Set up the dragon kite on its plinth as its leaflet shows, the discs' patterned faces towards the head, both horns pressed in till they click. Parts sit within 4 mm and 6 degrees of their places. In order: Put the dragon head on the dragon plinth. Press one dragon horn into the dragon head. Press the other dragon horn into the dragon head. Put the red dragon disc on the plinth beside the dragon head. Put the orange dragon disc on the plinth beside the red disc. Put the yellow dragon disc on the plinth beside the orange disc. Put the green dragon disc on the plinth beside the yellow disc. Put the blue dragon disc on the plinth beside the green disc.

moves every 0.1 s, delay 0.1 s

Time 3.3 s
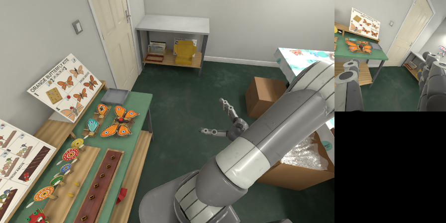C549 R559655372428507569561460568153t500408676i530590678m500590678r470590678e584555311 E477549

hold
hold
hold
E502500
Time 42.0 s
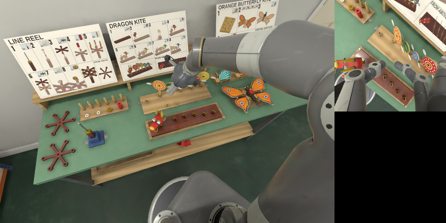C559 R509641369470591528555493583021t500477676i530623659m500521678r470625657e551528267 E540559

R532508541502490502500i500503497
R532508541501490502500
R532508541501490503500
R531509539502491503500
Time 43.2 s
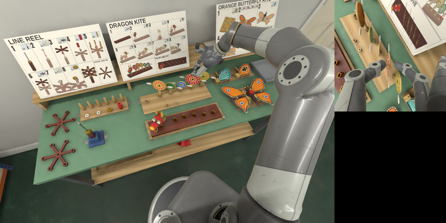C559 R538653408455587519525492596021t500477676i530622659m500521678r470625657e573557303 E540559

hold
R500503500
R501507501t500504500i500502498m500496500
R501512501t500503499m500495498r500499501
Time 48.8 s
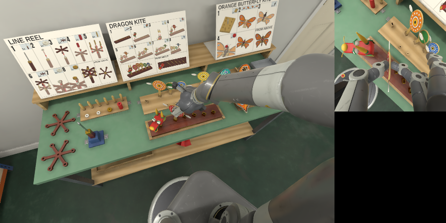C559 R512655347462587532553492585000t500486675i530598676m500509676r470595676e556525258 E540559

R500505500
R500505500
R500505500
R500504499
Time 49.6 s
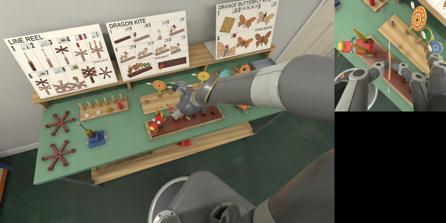C559 R512657347462587532553492585000t500486675i530598676m500509676r470595676e557525260 E540559

R500499500t500498500m500501500
R500499500t500497500m500503500
R500499500
R500498500
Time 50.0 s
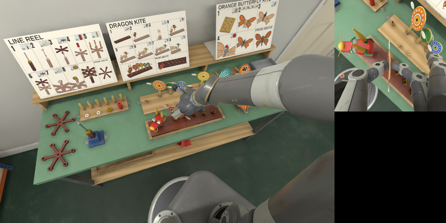C559 R512657347462587532553492585005t500484675i530598676m500512677r470595676e557525260 E540559

R500494500i500505497m500502500r500505498
R500489501t500499500i500514491m500503500r500517491
R498482504500499500500t500498501i500516490m500504501r500520489
R494478511500498500500t500495500i500516489m500507501r500519488
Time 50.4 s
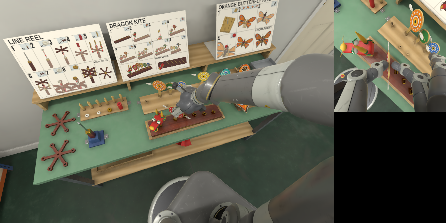C559 R511652348462587532552492585009t500483675i530608669m500515677r470609669e555524257 E540559

R488482525500495500500t500494500i500514489r500514489
R482489537500493499500i500511491m500505501r500509492
R479495543500492500500t500497501r500506495
R478497543500492500500i500504497r500504497
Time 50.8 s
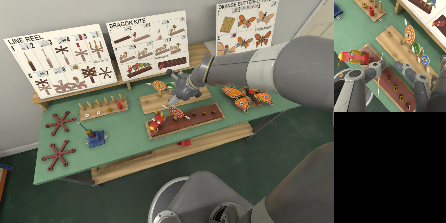C559 R505647360460587528545492589020t500478675i530622659m500520678r470622659e555526262 E540559

R478498544500492500500
R479500544501492500500
R480502541501492501500
R482502536501493501500
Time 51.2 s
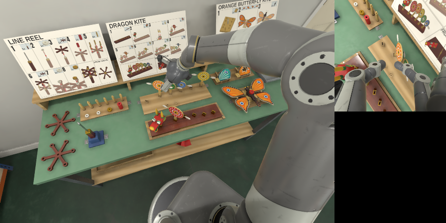C559 R494647382457588522532492595021t500476676i530624657m500521678r470625657e554538286 E540559

R485504530501495501500
R488507523501496501500
R493509513
R499509504
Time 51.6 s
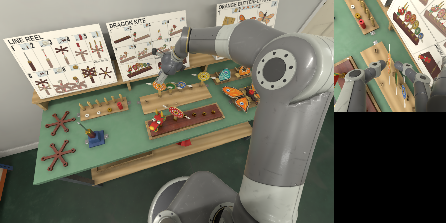C559 R489649392455587519525492596021t500477676i530624657m500521678r470625657e552545295 E540559

R500505500
hold
hold
hold
R500503499
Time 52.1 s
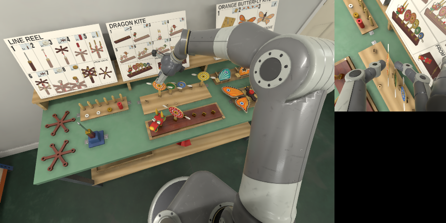C559 R489651392455587519526492596021t500477676i530624657m500521678r470625657e552546296 E540559

R500507499t500504500m500496500
R499513500501500500500t500504498i500499501m500495498
R500516500t500504500i500501500m500497500
R500514500t500505498i500499501m500494498r500499501
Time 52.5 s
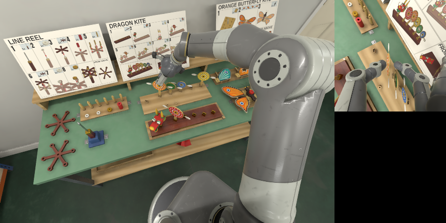C559 R488654392455587520526491596017t500479676i530624657m500518678r470625657e552547298 E540559

R500509500t500508497i500495505m500488496r500496504
R500504500t500501500i500499500m500498500r500499500
Rt500498501i500503498m500504502r500501499
Rt500496502m500508503
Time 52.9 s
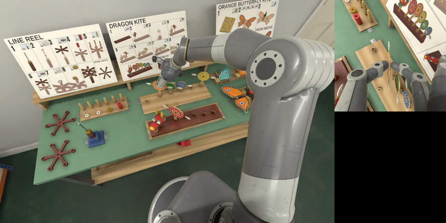C559 R488659392455587520526491596003t500484674i530621661m500510675r470622660e553549299 E540559

Rt500502500i500501499m500496499r500501500
Rt500508497i500494505m500485494r500493506
Rt500504500i500501500m500496500r500499500
Rt500500501m500503502r500502498
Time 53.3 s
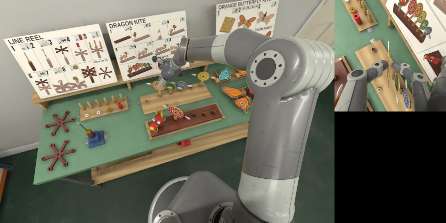C559 R488659392455587520526491596002t500484675i530621659m500509675r470620661e553549299 E540559

Rt500502499i500501499m500498499r500505496
Rt500508496i500493506m500488494r500501499
Rt500513494m500480490r500495504
Ri500492506m500482492r500492507
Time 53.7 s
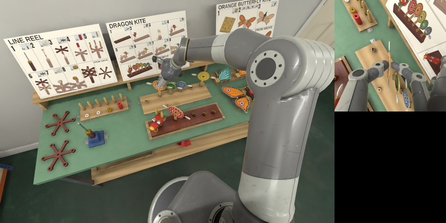C559 R488659392455587520526491596002t500485675i530622659m500510676r470621660e553549299 E540559

Ri500492506r500492506
Rt500511496i500492506r500492506
Ri500492505r500494504
Ri500492505
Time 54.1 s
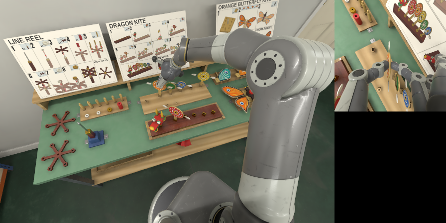C559 R488659392455587520526491596000t500486674i530611668m500509676r470609670e553549299 E540559

Ri500493504
R500497500i500492504r500502499
R500492500
R502484498i500494503
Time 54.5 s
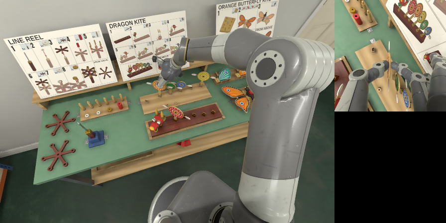C559 R488658392455587520526491596000t500486674i530603672m500509676r470605673e553549299 E540559

R505476494500501499500i500494503
R513475485500503499500
R523481473500506500500
R531488465500508500500
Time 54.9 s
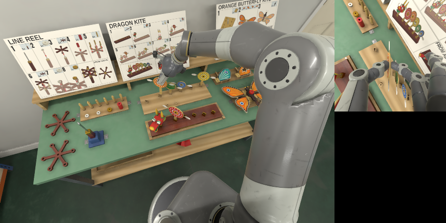C559 R491649389456587522528490596000t500486674i530596676m500509676r470608670e553543292 E540559

R534493462500508499500
R533496461499508499500
R533497461499508500500
R533497463500508500500
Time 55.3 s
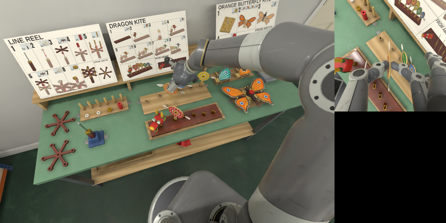C559 R506646373460587528540490591000t500486674i530595676m500509676r470608670e557531274 E540559

R532498464500508500500
R527501468499507500500
R523504474499505500500
R516507482500503500500
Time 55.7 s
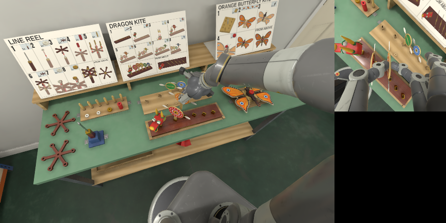C559 R520645358463587533551489585000t500486674i530595676m500509676r470608670e557524257 E540559

R508509491
R502507497
R501504500
hold
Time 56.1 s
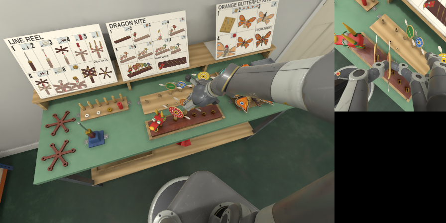C559 R525648352464587534554489584000t500486674i530595676m500509676r470608670e557524254 E540559

hold
hold
R500501500
R500503500499500500500
R500504500
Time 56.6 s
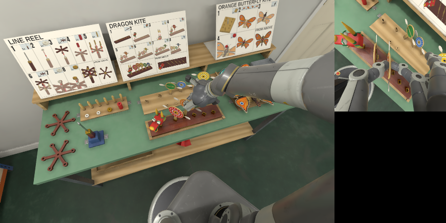C559 R525648352464587534553489584000t500486674i530595676m500509676r470608670e557524254 E540559

R500505500500500501500
R500505500
R500504500
R499504500
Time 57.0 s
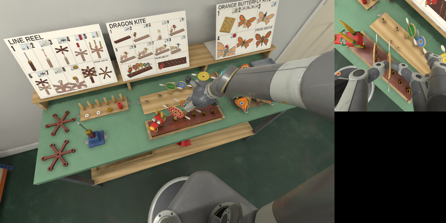C559 R525651353463587534554490584000t500486674i530595676m500509676r470608670e558524257 E540559

R500505500
R500505500
R500505500
R500505500
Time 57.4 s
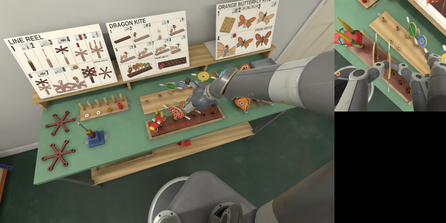C559 R524653353463587534553490584000t500486674i530595676m500509676r470608670e559525258 E540559

R500505500
R500505500
R500504499
R500503499
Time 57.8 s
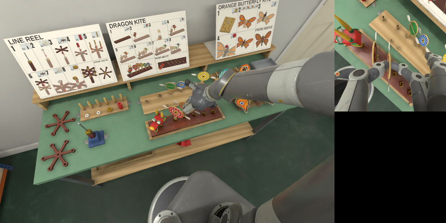C559 R524655353463587534554490584000t500486674i530595676m500509676r470608670e560526260 E540559

hold
R500501500
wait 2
Rt500506498m500491497
R500500500t500500499m500499500
Rt500498500m500501500
R500499500t500497500m500502500
hold
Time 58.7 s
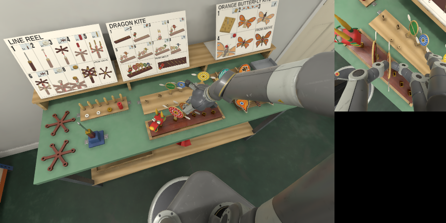C559 R525656353463587534554490584003t500485675i530595676m500511677r470608670e560526260 E540559

R500498500
R500494500
R501488501t500499500i500513493m500503500r500508495
R504481507500499500500t500498501i500517491m500504501r500512491
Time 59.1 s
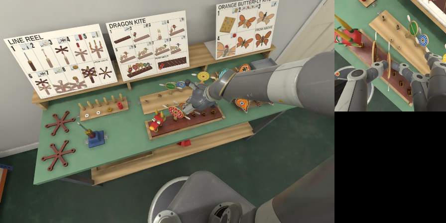C559 R524654352463587534554490584005t500483675i530595676m500512677r470608670e559525258 E540559

R508478515499497500500t500495501i500521487m500507501
R515485529499495500500t500494501i500516489m500507501r500509493
R521494541499494500500i500513490
R525501547499494500500i500509493r500505495
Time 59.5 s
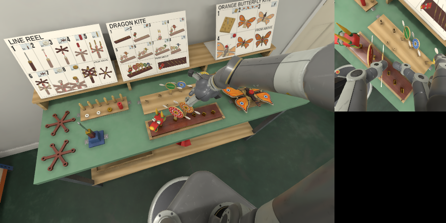C559 R530646363462587531549490587017t500479676i530617663m500519678r470619662e563527265 E540559

R525503547500494500500r500505496
R524503546500494500500i500503498r500505496
R524504546500494500500m500501500
R524504546501494500500
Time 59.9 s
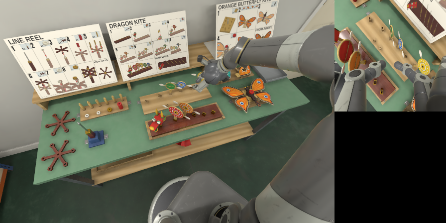C559 R540647383459587526540492591020t500477676i530624658m500520678r470623659e571538283 E540559

R524504546501494500500i500501499
R523505543501494500500
R521506541501495500500
R518507535501496500500
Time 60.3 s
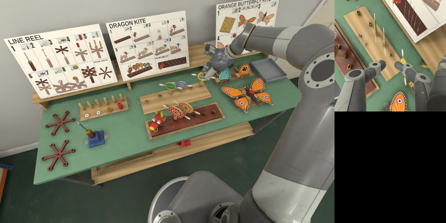C559 R549649401456587522531492595021t500477676i530623658m500521678r470625657e576550295 E540559

R514509526501497500500
R508511514501498500500
R502510505
R500505501
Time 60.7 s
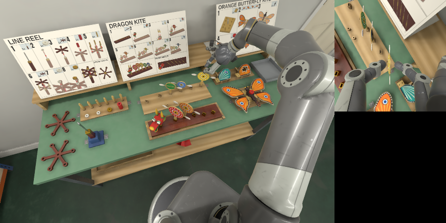C559 R555653412455587519526492596021t500477676i530623658m500521678r470625657e578563305 E540559

R500501500
hold
hold
R499503500
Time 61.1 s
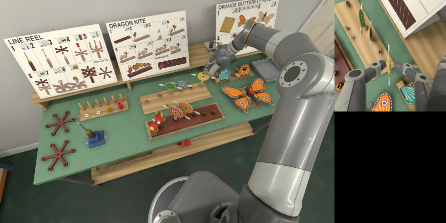C559 R555655413455587520526492596021t500477676i530623658m500521678r470625657e579564306 E540559

R499507501t500504500m500496500
R499512502t500502499i500501499m500497499r500499501
R500515501500500501500t500507498i500498501m500490497r500495504
R500514500t500501500i500501499m500498500r500499500
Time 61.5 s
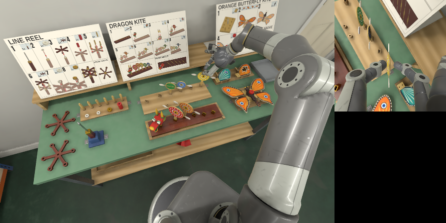C559 R555659414455587520526492596016t500479675i530623659m500519677r470625657e579565307 E540559

R500509500t500506499i500500499m500492498r500497502
Rt500499501i500505495m500502502r500503497
R500501500t500503499i500504497m500496499r500501500
Rt500498501i500503497m500504502r500503498
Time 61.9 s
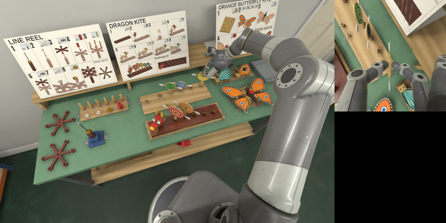C559 R555662414454587520526492596008t500482675i530619662m500514677r470623658e580567308 E540559

Rt500503501i500505495m500498501
Rm500498501
Rm500496500
Rt500505500m500495500
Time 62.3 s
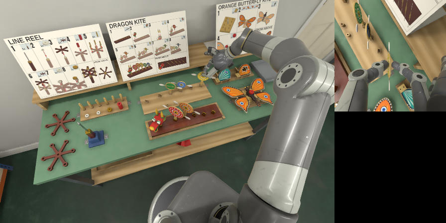C559 R555662414454587520526492596005t500484676i530624658m500513678r470624658e580567308 E540559

Rt500505500m500496500
Rt500502499m500497499r500501499
Rt500507497i500497503m500489495r500498501
Rt500511494i500494505m500481490r500494505
Rt500513493i500493506m500479489r500492507
Rt500514494i500492506m500479490r500493506
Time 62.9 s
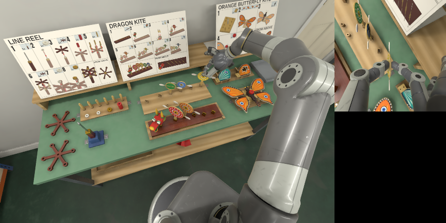C559 R555662414455587520526492596000t500487676i530622659m500510678r470619662e580567308 E540559

Ri500492506r500494504
Ri500492506r500495504
Ri500492505r500497502
R500497500i500492505
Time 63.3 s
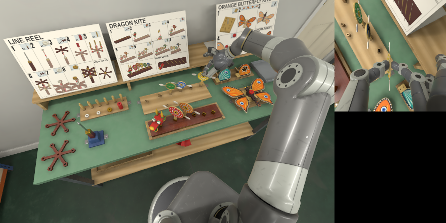C559 R555662414454587520526492596000t500487675i530612667m500510677r470608670e580567308 E540559

R500491500i500492505
R499482496i500492505r500499501
R498473491500501499500i500492504r500498501
R494473479500503499500i500492504r500498501
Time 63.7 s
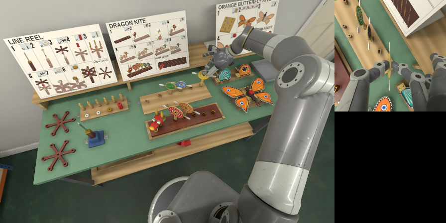C559 R555658413455587520526492596000t500487675i530604672m500510677r470609670e579565306 E540559

R489483464500506500500i500494503r500499500
R487491454500507500500
R486495449500507500500
R485497448500507500500
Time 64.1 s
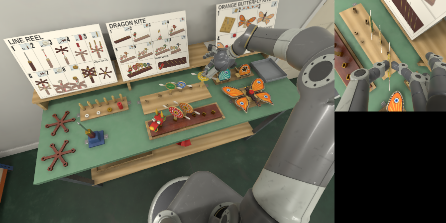C559 R551650399457587524534491594000t500488675i530596676m500510677r470601674e577548293 E540559

R484497447500508500500
R484497447499508500500
R485498447499507500500
R485500450500506500500
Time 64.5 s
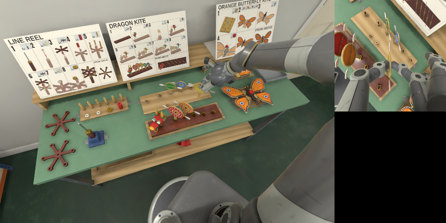C559 R544649375461587530546490588000t500488675i530595676m500510677r470601675e571533273 E540559

R487502457500506500500
R490506468499505500500
R495510483
R499510495
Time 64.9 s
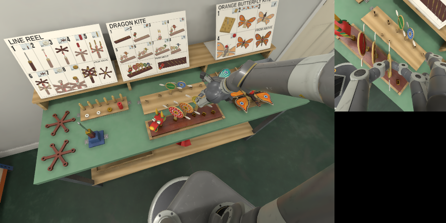C559 R539650357464587535554489583000t500488675i530595676m500510677r470601675e563525258 E540559

R500505499
hold
hold
hold
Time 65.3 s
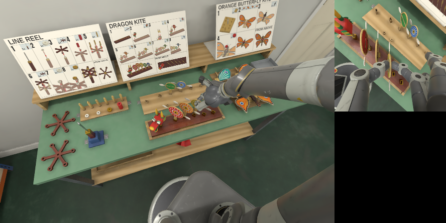C559 R538652355464587534554490583000t500487675i530595676m500510677r470601675e564525258 E540559

hold
hold
R500502500
R500504500501500501500
R500504500
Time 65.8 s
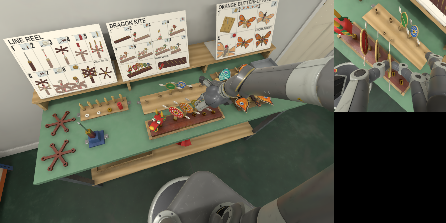C559 R538653355464587534554490583000t500487675i530595676m500510677r470601675e564526259 E540559

R500504500
R500504500
R500505500
R500505499
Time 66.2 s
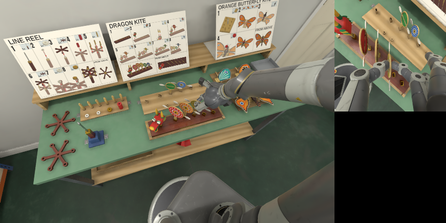C559 R538655355463586535554490583000t500488675i530595676m500510677r470601675e565526260 E540559

R500505499
R500505500
R500505500
R500504500
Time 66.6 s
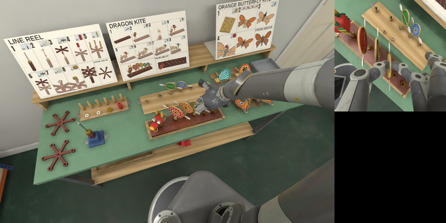C559 R538657355463586535554490583000t500488675i530595676m500510677r470601675e567527262 E540559

R500504500
R500504500
R500504500
R500503500
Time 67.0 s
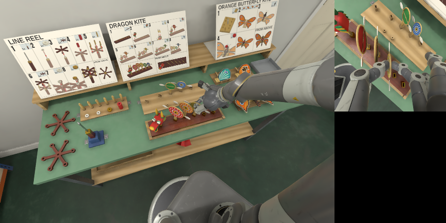C559 R538659355463586535554490583000t500488675i530595676m500510677r470601675e567528263 E540559

hold
hold
R500501499t500508497m500487495r500504497
Rt500501499m500498499r500501500
R500500500t500499500m500501500
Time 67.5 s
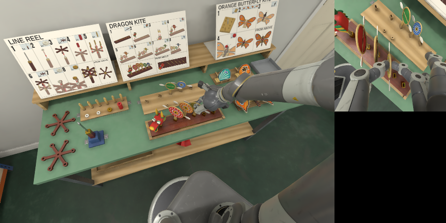C559 R538659355463586535554489583000t500488675i530595676m500510677r470601675e567528263 E540559

Rt500497500m500502500
R500499500t500496500m500503500
R500498500t500496500m500503500r500499500
R500494500t500496500i500507497m500504500r500505497
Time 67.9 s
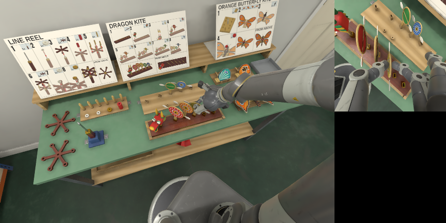C559 R538659355463586535554490583006t500484676i530595676m500513678r470601674e567528263 E540559

R499488500i500517491r500514491
R497478503500500499500i500520488r500519487
R493471509499498497500t500496500i500519487m500504500
R483477521498496494500t500496500m500505500r500510492
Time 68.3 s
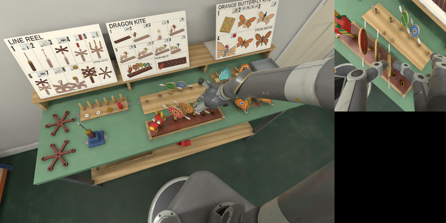C559 R538653355464586535554489583012t500481676i530609669m500516678r470612667e564526259 E540559

R474489532496494491500t500496500i500510492
R470499539495493489500r500505495
R468505540496493488500
R467508540496492488500r500503497
